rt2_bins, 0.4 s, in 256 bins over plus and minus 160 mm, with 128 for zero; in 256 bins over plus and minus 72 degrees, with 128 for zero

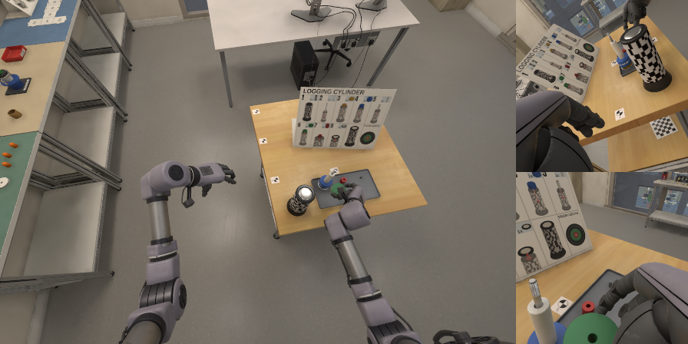R 416 -401 1007, 47 17 -87, 25 -97 -6, 32, tips 13 13 124, 23 77 125, 5 44 63, -12 42 56, -27 39 52. L 495 80 1104, 0 0 -100, -31 95 0, 96, tips 15 12 123, 26 -105 124, 5 -106 125, -16 -106 122, -40 -102 103. Base. Head -11 66. Camera 218 -12 1802, 40 -8 -91, -20 -98 0

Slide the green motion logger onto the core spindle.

0 147 112 180 128 128 148 209 129 128 128 128 128 128 128 129 128 128 129 127 128 129 127 128 128 128 128 128 128 0 128 128 128 128 128 128 128 128 128 128 128 128 128 128 128 128 128 128 128 128
